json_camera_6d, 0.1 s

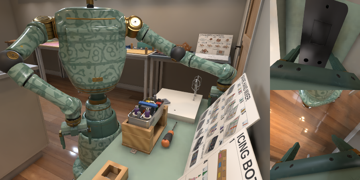R -283 262 844, 0 92 39, 96 -11 27, 110. L 463 105 956, 0 92 38, 89 17 -41, 91. Base. Camera 1283, 0 -92 -38
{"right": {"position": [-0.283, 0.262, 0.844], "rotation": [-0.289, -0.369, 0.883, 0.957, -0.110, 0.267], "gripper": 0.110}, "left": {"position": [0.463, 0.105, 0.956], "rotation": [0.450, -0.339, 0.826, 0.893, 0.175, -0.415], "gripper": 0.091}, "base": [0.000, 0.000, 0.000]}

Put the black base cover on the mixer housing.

{"right": {"position": [-0.283, 0.262, 0.844], "rotation": [-0.289, -0.369, 0.883, 0.957, -0.110, 0.267], "gripper": 0.110}, "left": {"position": [0.464, 0.078, 0.945], "rotation": [0.450, -0.338, 0.827, 0.893, 0.173, -0.415], "gripper": 0.080}, "base": [0.000, 0.000, 0.000]}
